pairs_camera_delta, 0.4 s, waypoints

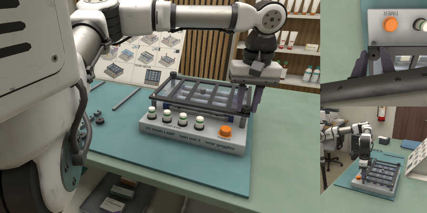R 231 1 582, 0 88 48, -99 -8 13, 27. Base. Camera 394, 1 -88 -48

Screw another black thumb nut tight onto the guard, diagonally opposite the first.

position x=-1 y=+0 z=+1 rotation rx=-0.2 ry=+47.5 rz=+26.0 grip=-7 | base forward=+0 left=+0 turn_left=+0.0
